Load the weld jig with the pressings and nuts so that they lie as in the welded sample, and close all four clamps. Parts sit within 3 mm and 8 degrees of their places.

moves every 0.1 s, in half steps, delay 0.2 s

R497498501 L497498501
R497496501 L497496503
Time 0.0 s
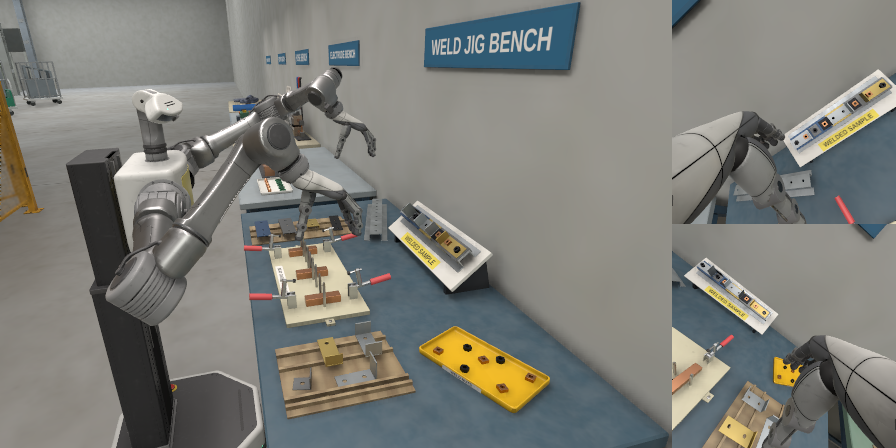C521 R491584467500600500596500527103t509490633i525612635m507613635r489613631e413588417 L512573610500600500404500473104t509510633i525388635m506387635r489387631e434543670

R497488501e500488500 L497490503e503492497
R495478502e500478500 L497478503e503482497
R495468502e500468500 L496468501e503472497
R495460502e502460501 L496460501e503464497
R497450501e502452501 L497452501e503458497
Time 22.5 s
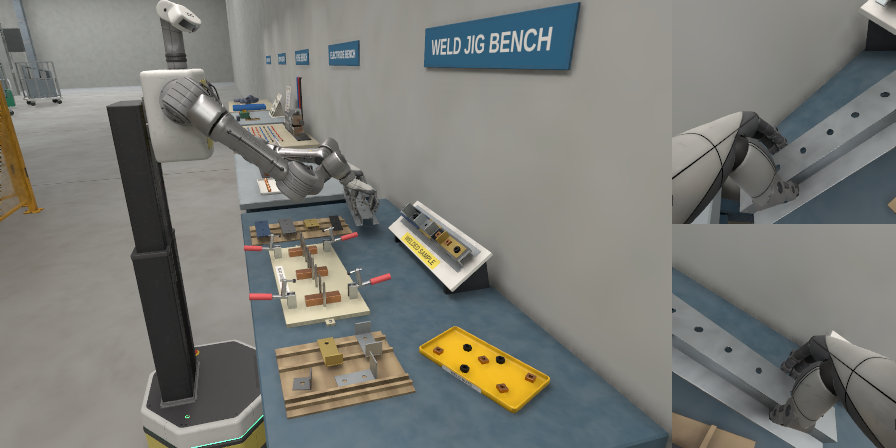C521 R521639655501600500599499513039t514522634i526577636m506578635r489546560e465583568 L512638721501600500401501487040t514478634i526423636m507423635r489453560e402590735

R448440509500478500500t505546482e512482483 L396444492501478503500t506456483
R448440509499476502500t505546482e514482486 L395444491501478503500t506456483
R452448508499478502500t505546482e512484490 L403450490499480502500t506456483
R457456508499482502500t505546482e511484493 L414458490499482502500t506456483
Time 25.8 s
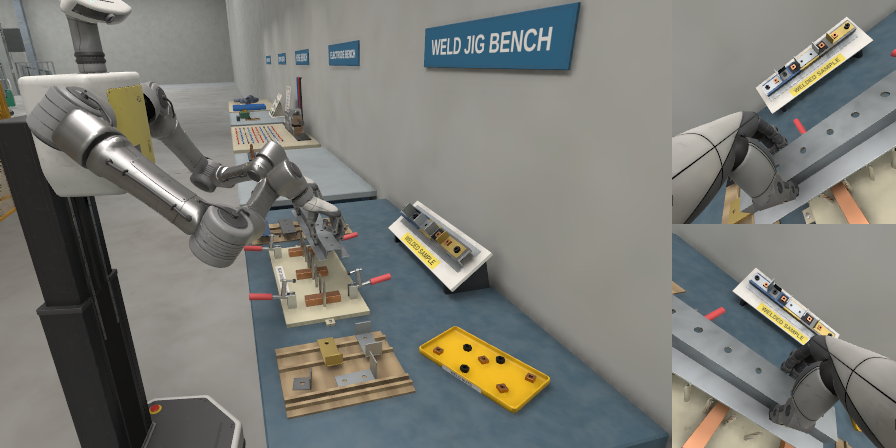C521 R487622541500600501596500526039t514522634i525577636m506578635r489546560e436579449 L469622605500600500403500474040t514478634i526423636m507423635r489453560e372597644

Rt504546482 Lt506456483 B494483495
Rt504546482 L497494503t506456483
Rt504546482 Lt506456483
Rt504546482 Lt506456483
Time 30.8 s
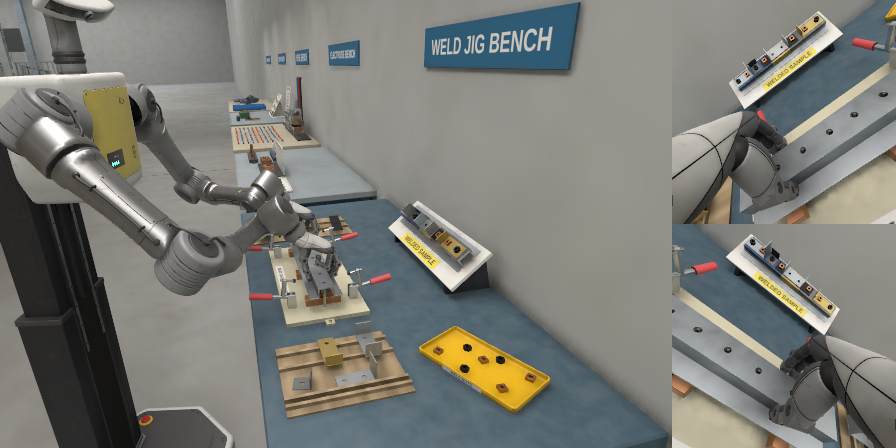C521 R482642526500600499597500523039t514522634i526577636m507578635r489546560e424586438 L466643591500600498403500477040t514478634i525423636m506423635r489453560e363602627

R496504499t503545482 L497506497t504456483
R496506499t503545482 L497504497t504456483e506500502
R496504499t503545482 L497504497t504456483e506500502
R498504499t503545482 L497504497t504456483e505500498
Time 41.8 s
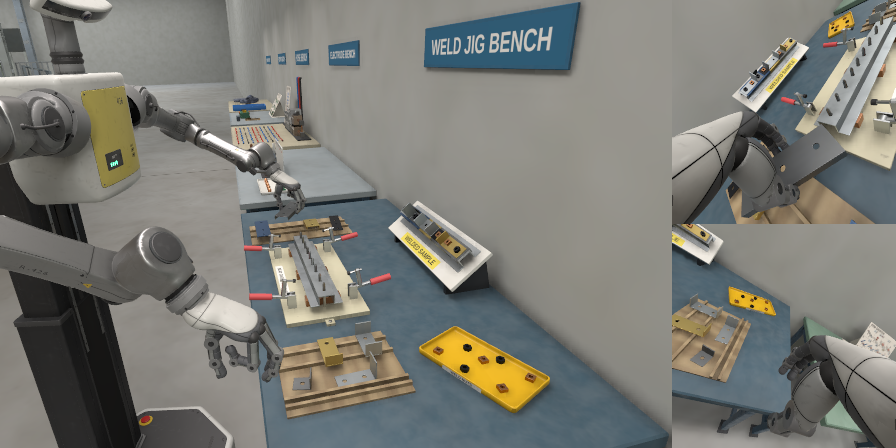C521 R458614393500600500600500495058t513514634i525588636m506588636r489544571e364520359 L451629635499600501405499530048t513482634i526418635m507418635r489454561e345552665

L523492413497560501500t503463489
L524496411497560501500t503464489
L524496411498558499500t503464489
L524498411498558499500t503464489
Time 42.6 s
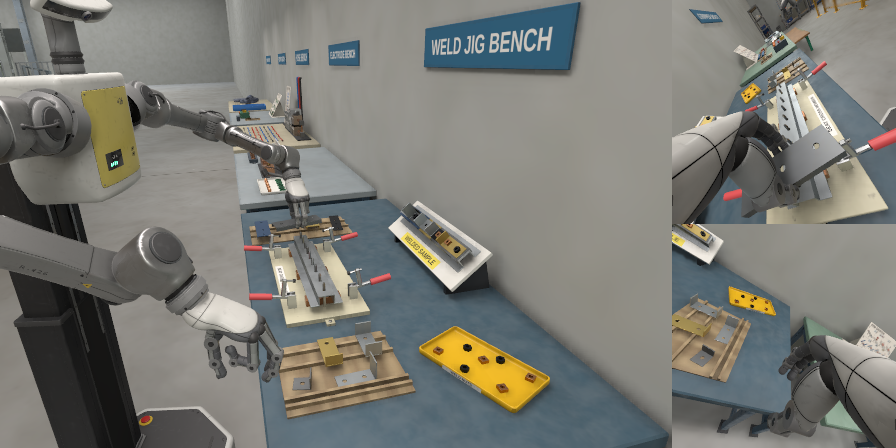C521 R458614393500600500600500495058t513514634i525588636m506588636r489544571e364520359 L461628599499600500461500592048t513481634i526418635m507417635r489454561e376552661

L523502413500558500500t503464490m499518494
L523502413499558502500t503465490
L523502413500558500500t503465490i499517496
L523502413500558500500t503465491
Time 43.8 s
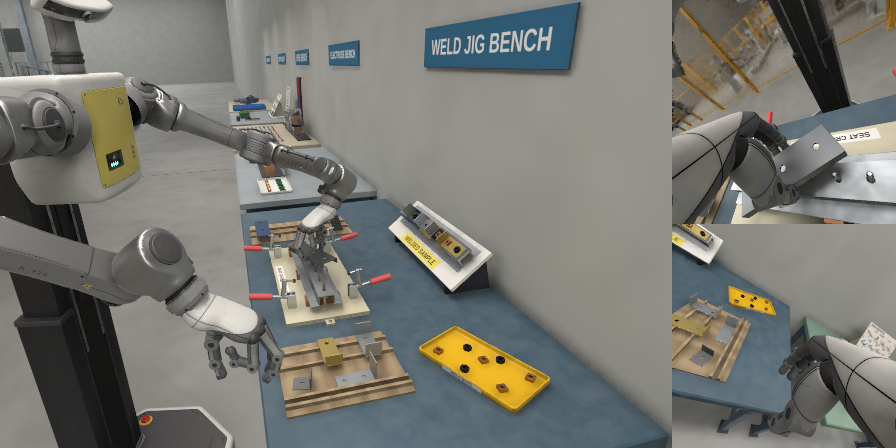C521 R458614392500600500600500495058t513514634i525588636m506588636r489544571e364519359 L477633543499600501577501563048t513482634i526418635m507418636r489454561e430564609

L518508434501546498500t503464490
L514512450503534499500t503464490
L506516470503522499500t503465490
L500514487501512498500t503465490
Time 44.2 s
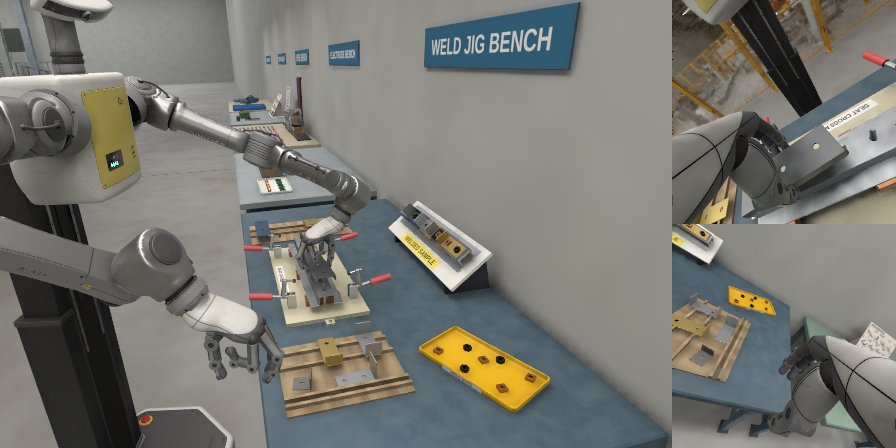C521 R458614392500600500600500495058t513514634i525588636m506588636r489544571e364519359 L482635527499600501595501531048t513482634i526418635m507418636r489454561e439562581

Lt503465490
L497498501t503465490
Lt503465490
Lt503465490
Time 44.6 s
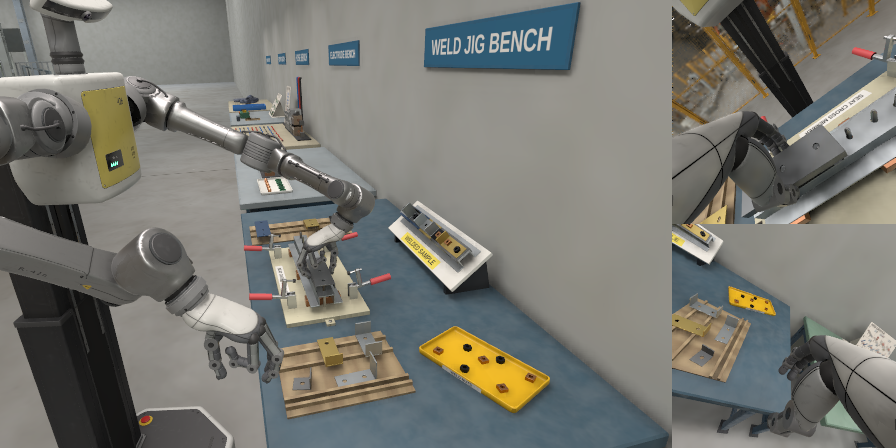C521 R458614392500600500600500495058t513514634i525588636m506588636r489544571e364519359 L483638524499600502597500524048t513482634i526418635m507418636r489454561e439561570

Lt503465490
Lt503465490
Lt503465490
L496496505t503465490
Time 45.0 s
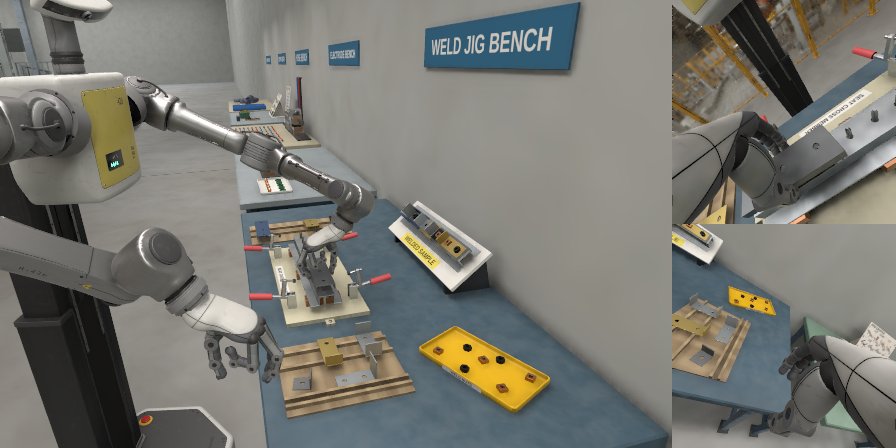C521 R458614392500600500600500495058t513514634i525588636m506588636r489544571e363519359 L483638524499600502597500524048t513482634i526418635m507418636r489454561e439561570

Lt503465490
Lt503465490
Lt503465490
Lt503465490
Lt503465490
Lt503465490
L494494504t503465490
Lt503465490
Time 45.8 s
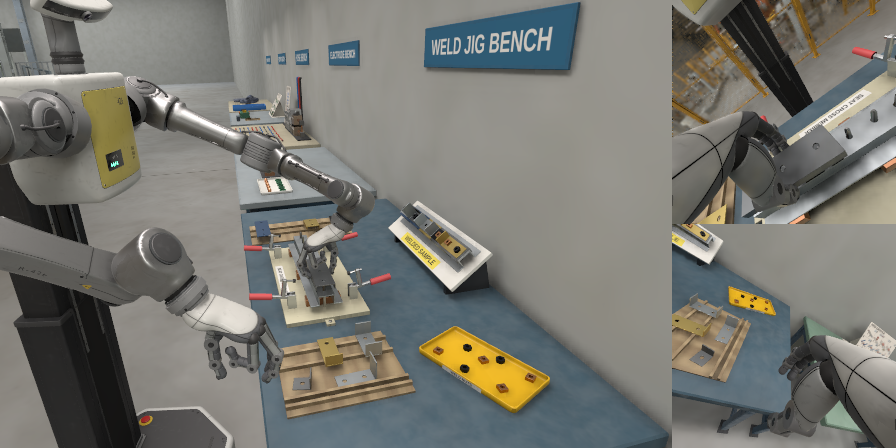C521 R458614392500600500600500495058t513514634i525588636m506588636r489544571e363519359 L483638524499600502597500524048t513482634i526418635m507418636r489454561e439561570

Lt503465490
Lt503465490
Lt503465490
Lt503465490
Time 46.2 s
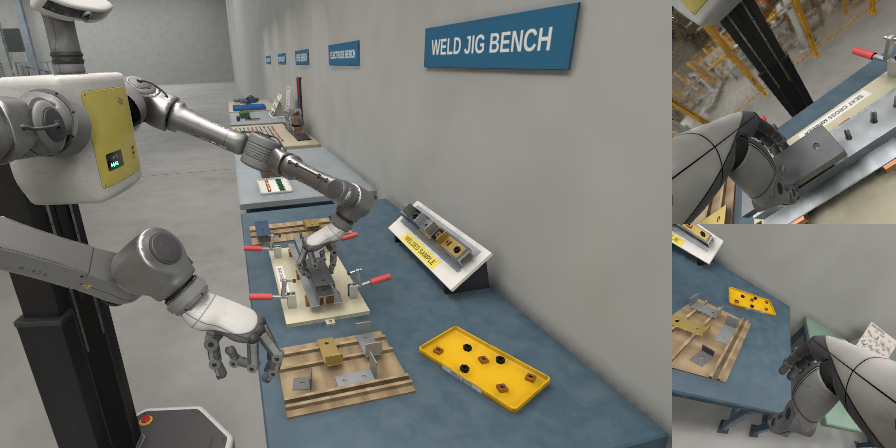C521 R458614392500600500600500495058t513514634i525588636m506588636r489544571e363519359 L483638524499600502597500524048t513482634i526418635m507418636r489454561e439561571

L495498502497498501500t503465490
L495502502496496501500t503465490
L497506503t503465490
L497508503t503465490
L497508503t503465490
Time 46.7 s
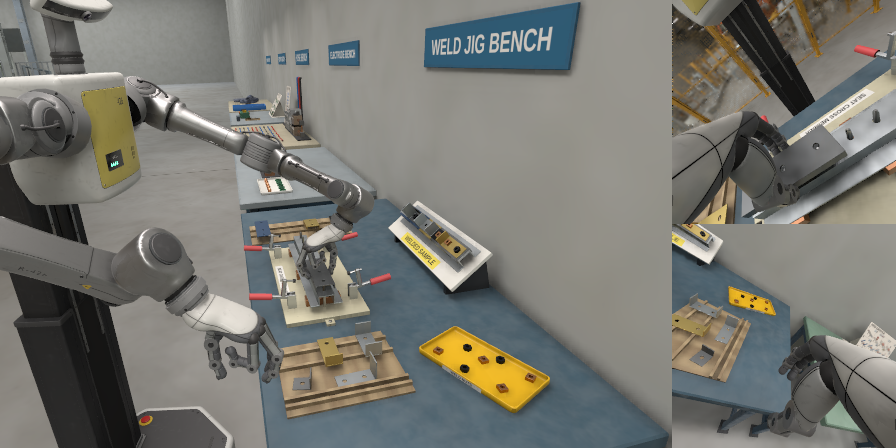C521 R458614392500600500600500495058t513514634i525588636m506588636r489544571e363519359 L482638524499600500597501526048t513482634i526418635m507418636r489454561e439562571

L495506502t503465490
L496506501t503465490
L497508503t503465490
L497508503t503465490
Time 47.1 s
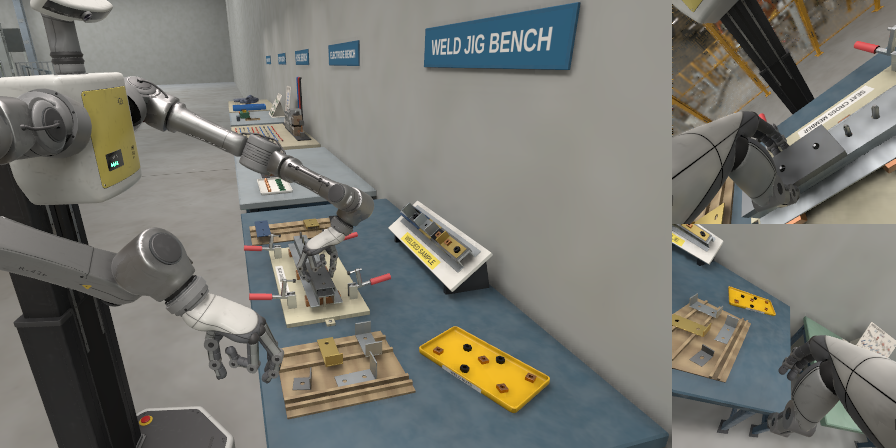C521 R458614392500600500600500495058t513514634i525588636m506588636r489544571e363519359 L482641524499600500597501526048t513482634i526418635m507418636r489454561e439562570

L497506503t503465490
L495506502t503465490
L496506501t503465490
L495506502t503465490
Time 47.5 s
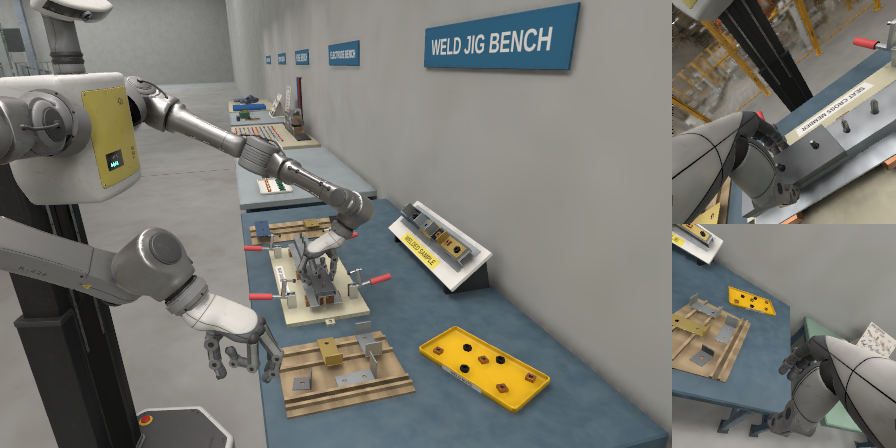C521 R458614392500600500600500495058t513514634i525588636m506588636r489544571e363519359 L483643524499600500597501526048t513482634i526418635m507418636r489454561e438563567

Lt503465490
Lt503465490
Lt503465490
Lt503465490
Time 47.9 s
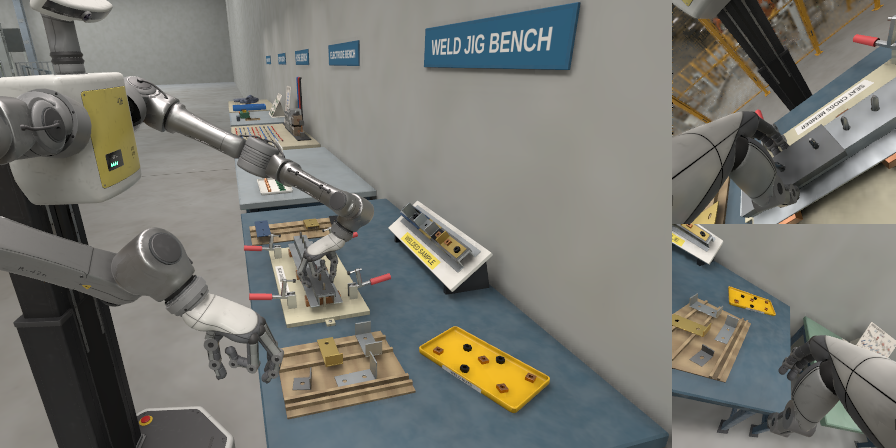C521 R458614392500600500600500495058t513514634i525588636m506588636r489544571e363519359 L483645524499600500597501526048t513482634i526418635m507417636r489454561e438564566

L497498503t501480496i499510498m500510497
Lt500498500i500501500m500501500
Lt500501500i500499500m500499500
hold
Lt500501500i500499500
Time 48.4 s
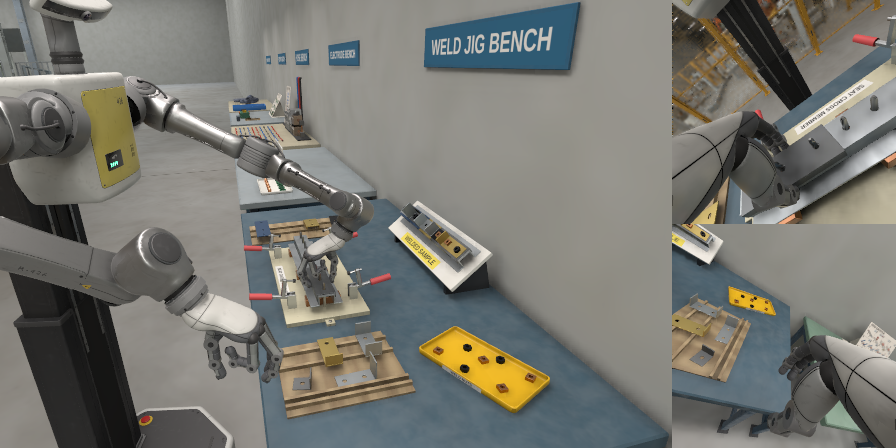C521 R458614392500600500600500495058t513514634i525588636m506588636r489544571e364519359 L483645524499600500597501526050t513483634i526417636m507416636r489454561e438564566

Lm500499500
Lt499504500i500496500m500496500
Lt499507500i500492500m500492500r500502505
Lt499505500i500494500m500494500r500501506
Lt500502500i500498500m500498500r500501506
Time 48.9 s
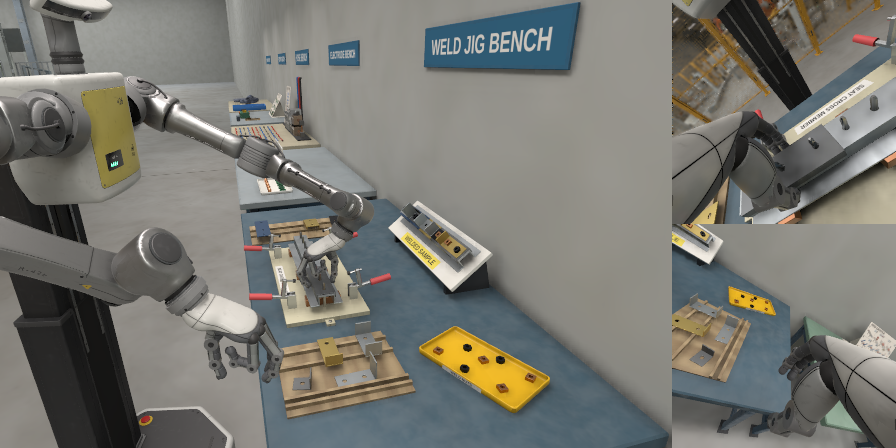C521 R458614392500600500600500495058t513514634i525588636m506588636r489544571e364519359 L483645524499600500597501526057t513486634i526413636m507413636r489454561e438564565

L495486502t500501500i499499500m500499500r500501506
L495464502t500502500i499498500m500498500
L495452519500490500500r500501503e509484558
L492454552498468499500i500499500e501492609
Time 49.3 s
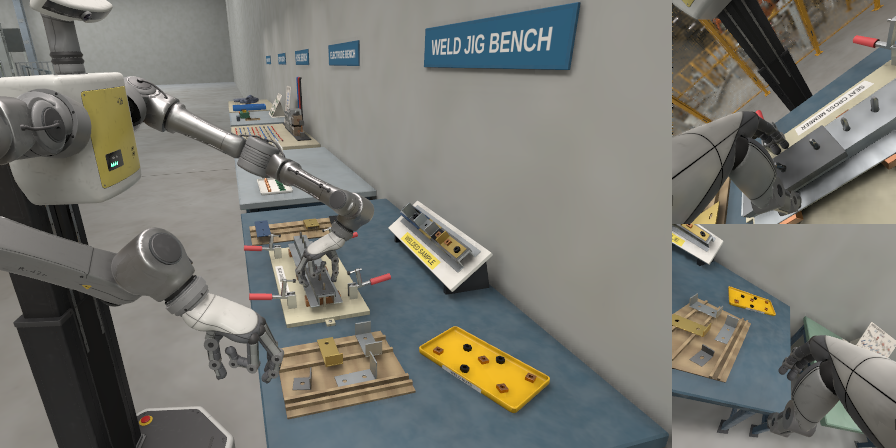C521 R458614392500600500600500495058t513514634i525588636m506588636r489544571e364519359 L483643524499600500597501526065t512490634i526408636m507408636r489456569e438563566

L486466584497450501500
L485478599497442501500
L485486601499440502500
L485488599499438502500
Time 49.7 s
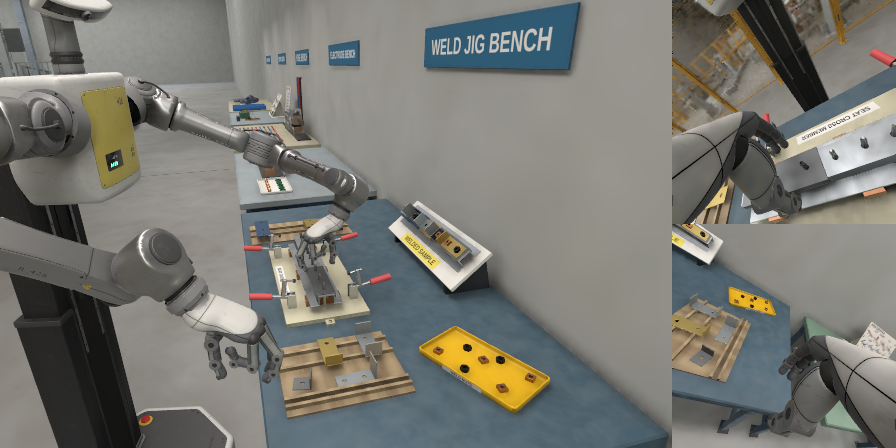C521 R458614392500600500600500495058t513514634i525588636m506588636r489544571e364519359 L481635536500600500587500549069t512491634i525407636m507407636r489457571e437562589

L486490597497438501500
L485492599498438499500e436498611
L485492599500440500500
L487490600500440500500
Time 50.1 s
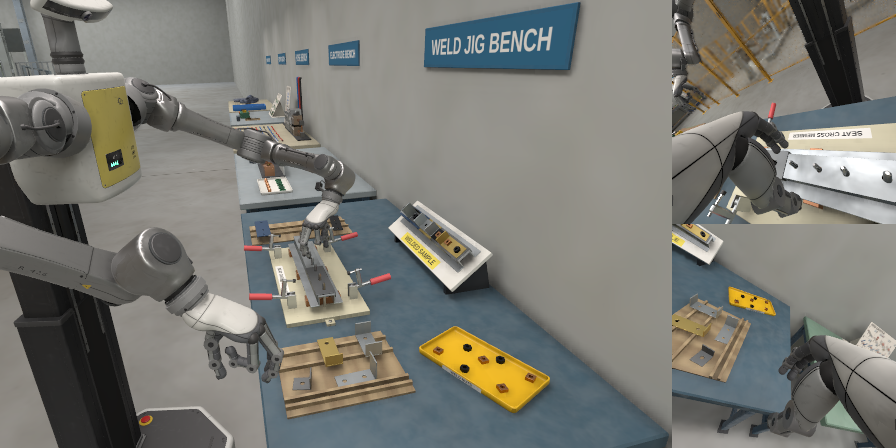C521 R458614392500600500600500495058t513514634i525588636m506588636r489544571e363519359 L479633556500600500558500582069t512491634i525407636m507407636r489457571e426565616

L487490600498440499500
L485490599498440499500
L486490597498440499500
L486492597500440500500
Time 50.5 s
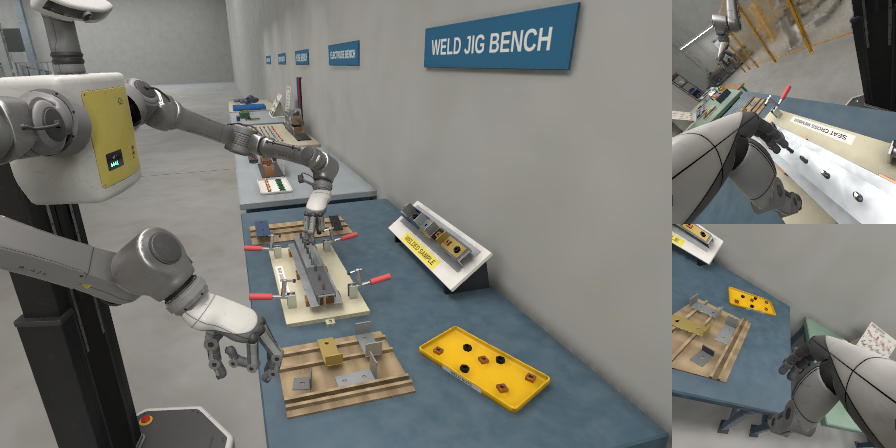C521 R458614392500600500600500495058t513514634i525588636m506588636r489544571e363519359 L477631577500600500517500599069t512491634i525407636m507407636r489457571e410563637

L488492598500440500500e428472557
L489490596500440500500
L489490596500440500500
L485492594500440500500
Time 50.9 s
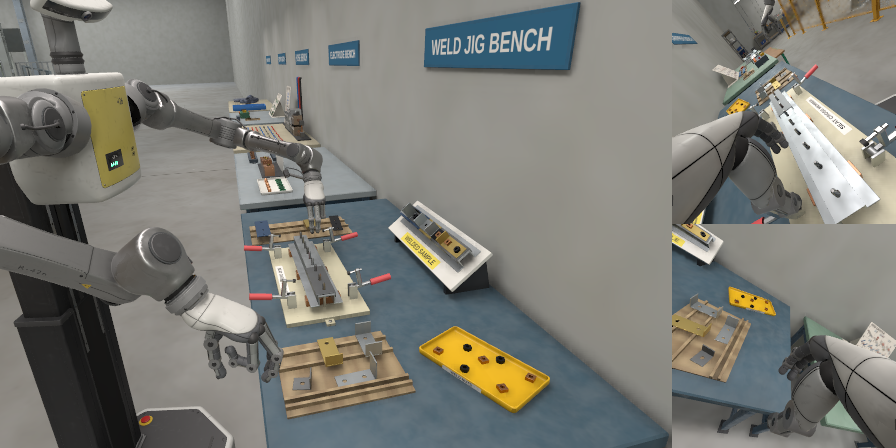C521 R458614393500600500600500495058t513514634i525588636m506588636r489544571e364519359 L475629597500600500473500596069t512491634i525407636m507407636r489457571e394558651

L486494597501440498500
L486494597501440498500
L487496595500440500500
L487498595500440500500
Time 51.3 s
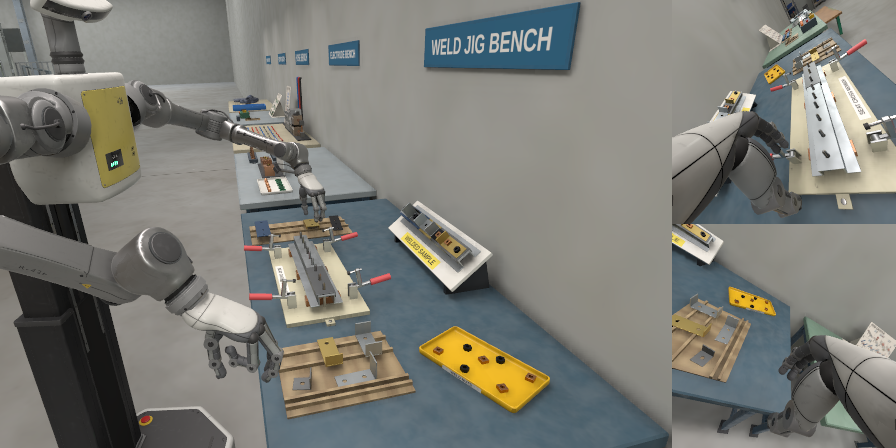C521 R458614393500600500600500495058t513514634i525588636m506588636r489544571e364519359 L472627618500600500434500575069t512491634i525407636m507407636r489457571e379552660

L488504598503440499500
L488506598503440499500
L487512595501440498500
L487516595501440498500
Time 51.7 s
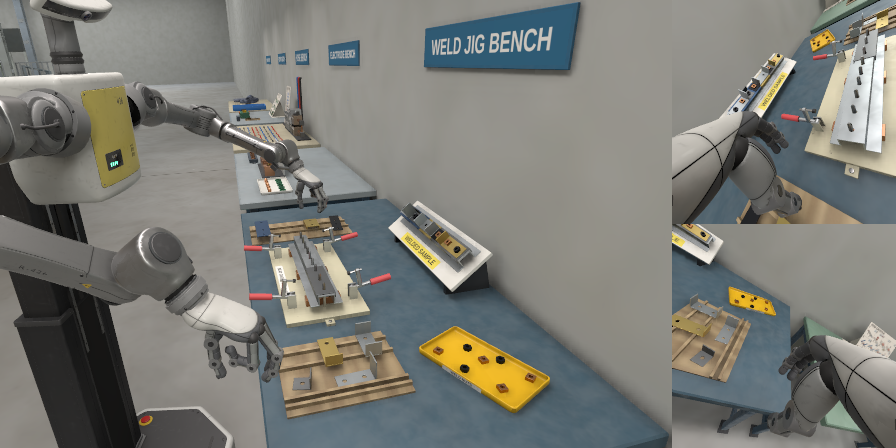C521 R458614393500600500600500495058t513514634i525588636m506588636r489544571e364520359 L470627638500600500408500540069t512491634i525407636m507407636r489457571e367548665

L487528595502440501500
L487542593502440501500
L490556579502448501500
L493562555502464501500
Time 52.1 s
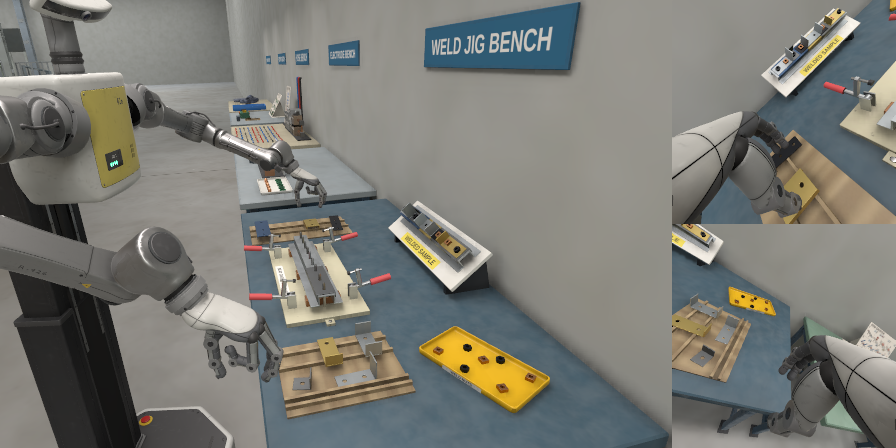C521 R458614393500600500600500495058t513514634i525588636m506588636r489544571e364520359 L468631658500600499400500497069t512491634i525407636m507407636r489457571e359553664

L493560531504480501500
L495546513504492499500
L497528501
L499512497
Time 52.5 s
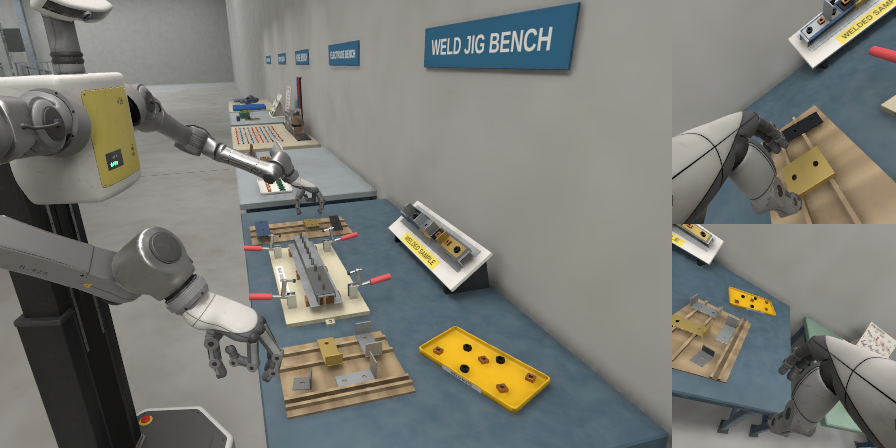C521 R458614393500600500600500495058t513514634i525588636m506588636r489544571e364520359 L467643669499600499403499475069t512491634i525407636m507407636r489457571e358565660

hold
L498500499
hold
hold
hold
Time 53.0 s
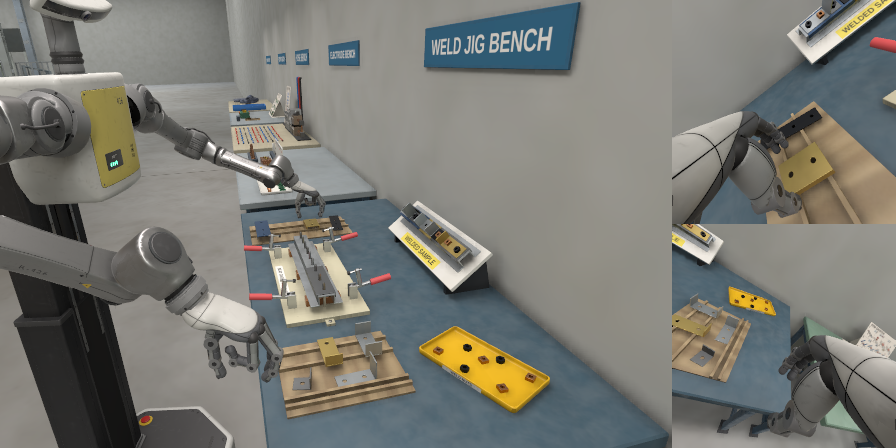C521 R458614393500600500600500495058t513514634i525588636m506588636r489544571e364520359 L467646668500600500403500474069t512491634i525407636m507407636r489457571e358568658

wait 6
L501498498
hold
hold
hold
L499496491t500499500m500501500
L502492484500502500500t500493500i500503500m499503499
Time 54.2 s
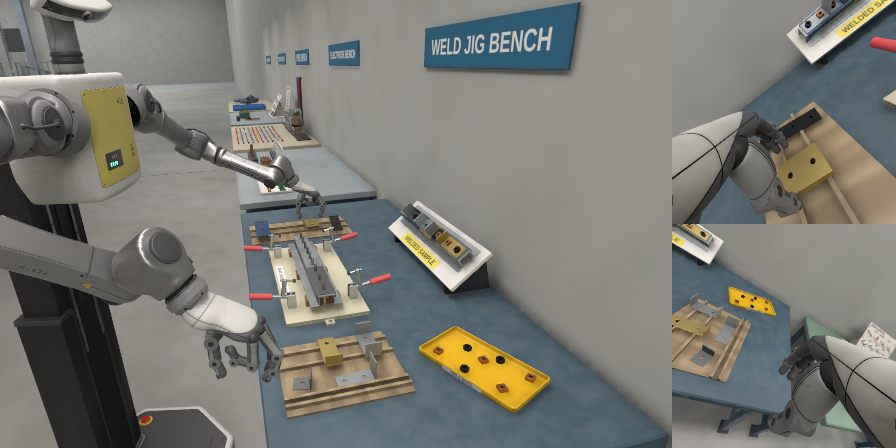C521 R458614393500600500600500495058t513514634i525588636m506588636r489544571e364520359 L467646668500600500403500474069t512491634i525407636m507407636r489457571e359569658

L502490482t500499500i500501500m500502500
L503490486498502499500t500495500i500502500m500503500
Lt500502500i500499500m500499500
L499498497m500499500
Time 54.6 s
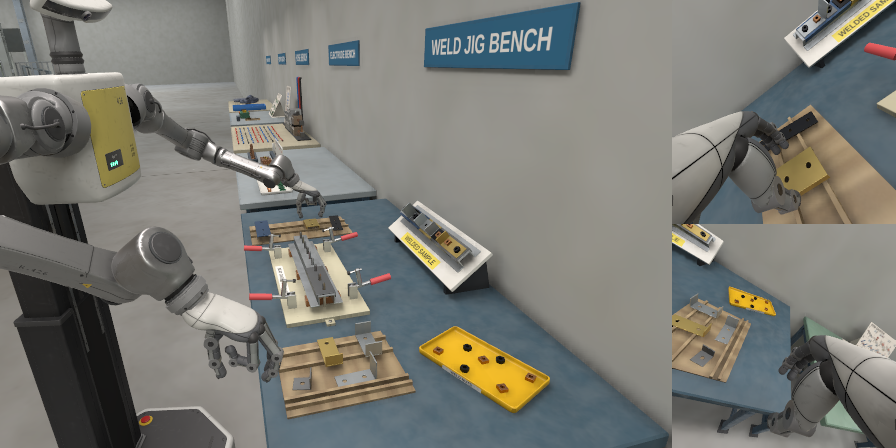C521 R458614393500600500600500495058t513514634i525588636m506588636r489544571e364520359 L468645665500600500403500475063t512488634i525409636m507409635r489457571e359569658

hold
hold
hold
Li500501500
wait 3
L497512501
L499526502502502501500
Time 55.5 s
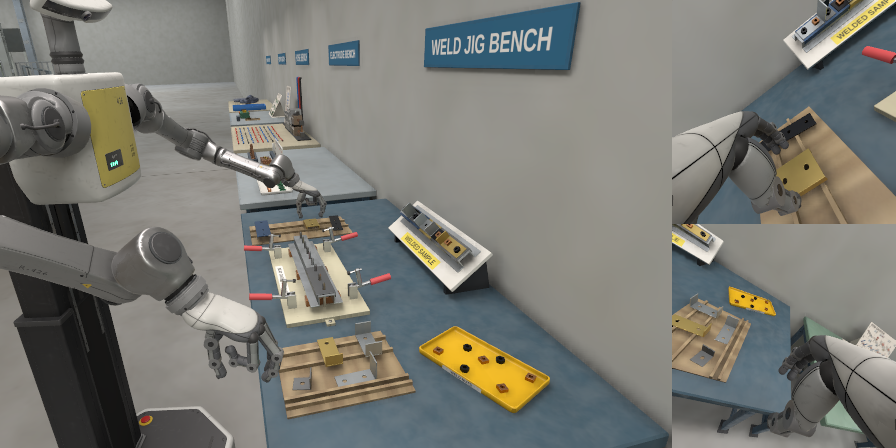C521 R458614393500600500600500495058t513514634i525588636m506588636r489544571e364520359 L468645665500600499403500476065t512489634i525409636m507408635r489457571e359569658

L500534500
L500532500
L498526499
L498518499
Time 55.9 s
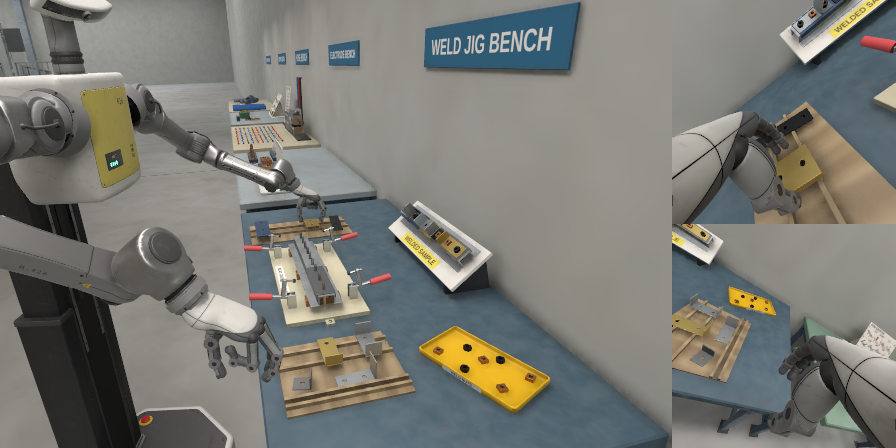C521 R458614393500600500600500495058t513514634i525588636m506588636r489544571e364520359 L468650665499600500403500476065t512489634i525409636m507408636r489457571e360571656

L498508499
hold
hold
Lt500499500i500501500m500502500
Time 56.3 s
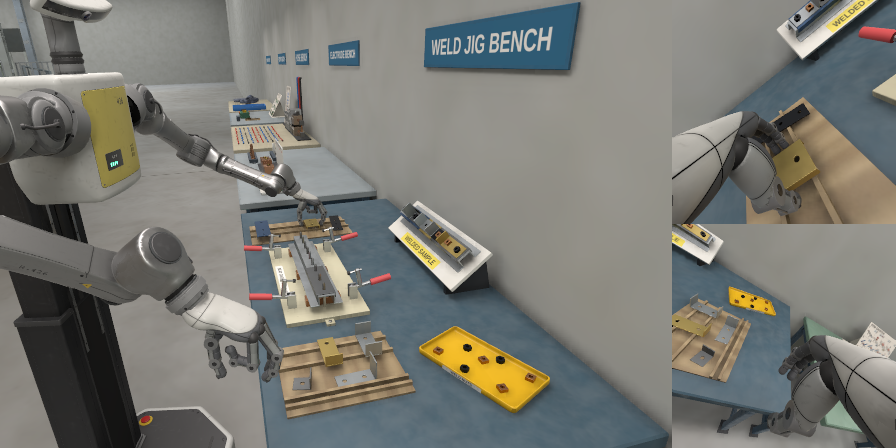C521 R458614393500600500600500495058t513514634i525588636m506588636r489544571e364520359 L468654665500600500403500476065t512489634i525409636m507408635r489457571e361574654

Lt501495500i500505500m500505500
Lt501492500i500508500m500509500
Lt502490500i500510500m500510500
Lt500499500i500501500m500501500
Lt500488498i500505499m500505498r500500499
Lt502471494i499513498m499513496r500500497
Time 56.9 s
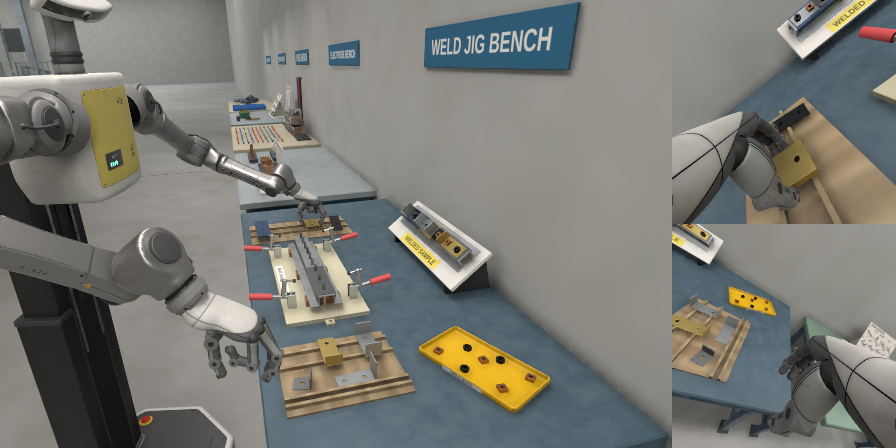C521 R458614393500600500600500495058t513514634i525588636m506588636r489544571e364520359 L468654665500600500403500476052t513484634i525416636m507416636r489457571e361574654

Lt504456486i498522495m499521493
Lt504458486r500500497
L498490499t505456484i498525494m499524492r500500497
L498478499t504456484r500500497
L497464501t504456484r500500497
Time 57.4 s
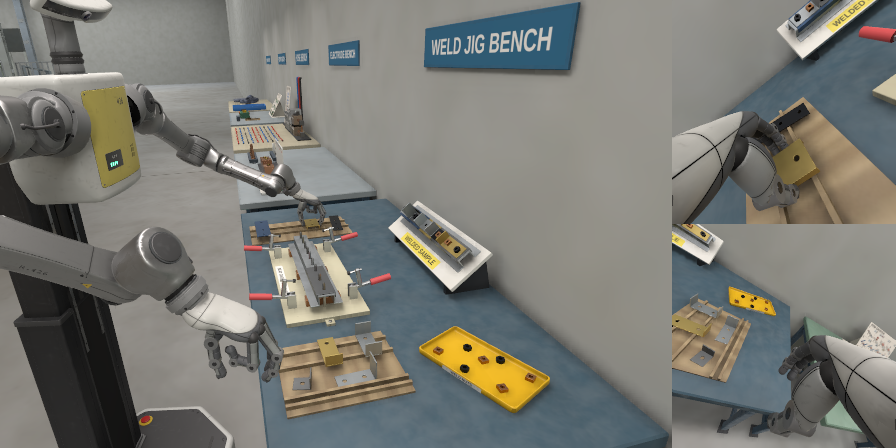C521 R458614393500600500600500495058t513514634i525588636m506588636r489544571e364520359 L468654665500600500403500476048t514480634i525417635m507417635r489457568e361574654

L497460501t504457485i498524494m500523493r500499497
L497472501t504460487i498523495m500522494r500499497
L498488499t503463488i498521495m499520494
L498496499t503465490i497519496m498519494r500499498
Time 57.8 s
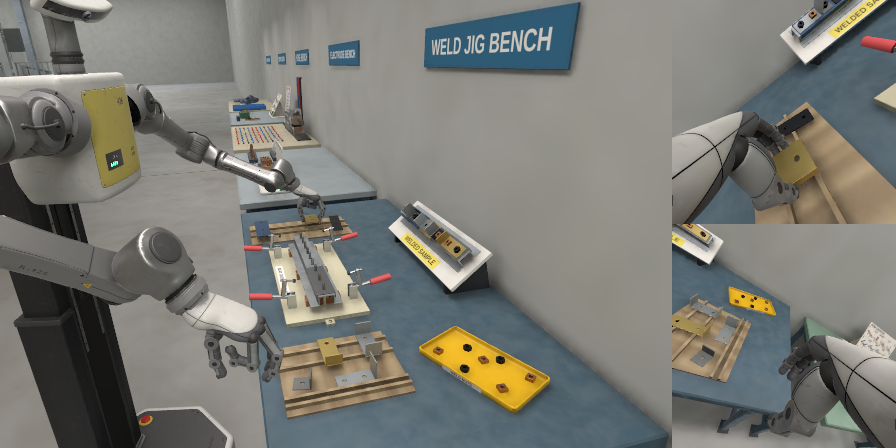C521 R458614393500600500600500495058t513514634i525588636m506588636r489544571e364520359 L468648665500600500403500476047t513480634i526417635m507417635r489456564e359571656

Lt502468491i497518497m499517495
L498494499t502470492i498517497r500499499
L498474495t502470492m500516495r500498499
L498454487t502469492
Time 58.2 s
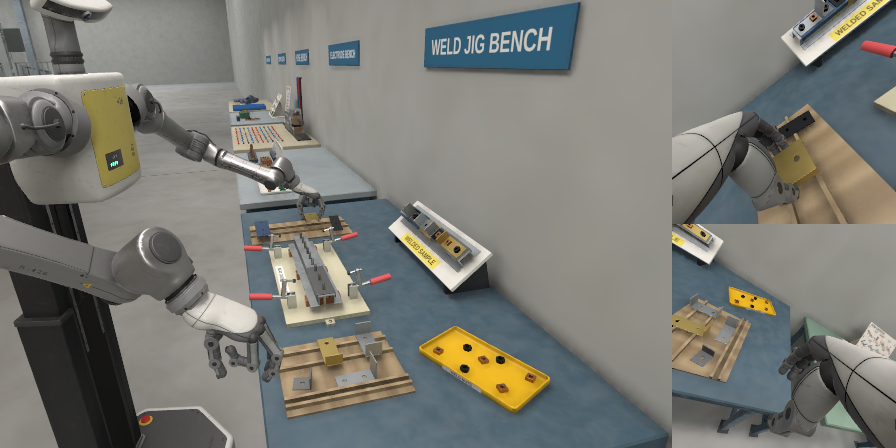C521 R458614393500600500600500495058t513514634i525588636m506588636r489544571e364520359 L468647665500600500403500476048t513481634i525417635m507417635r489455561e359570657

L500440460t502467491i498518496m499518495
L501438432t503464490i498519496m499519495e499486508
L505448410t503463489i498520496m499519494e506500500
L507462398t503463489e514518490
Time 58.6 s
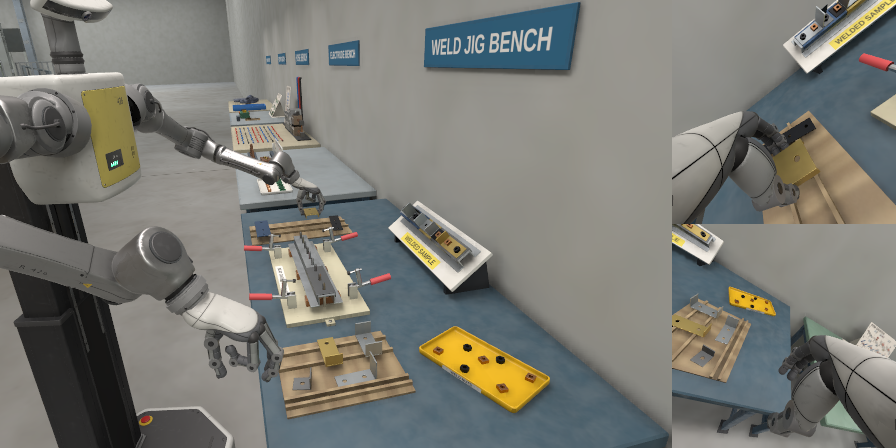C521 R458614393500600500600500495058t513514634i525588636m506588636r489544571e364520359 L469640661500600500403500476048t513481634i526417635m507417635r489453560e358567659

L508474390500498500500t503463489e519530482
L506480389t503463489
L504488389t503464489i498519496
L506490389t503464489
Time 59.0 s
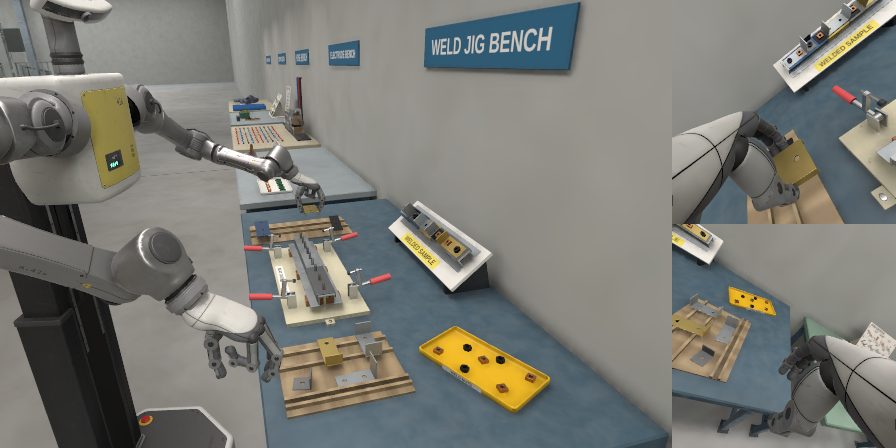C521 R458614393500600500600500495058t513514634i525588636m506588636r489544571e364520359 L470631641500600501403500476048t513481634i526417635m507417635r489453560e360570657

L504494389t503464489
L506496389t503464489
L506498389t503464489
L505498391t503464490e550540450
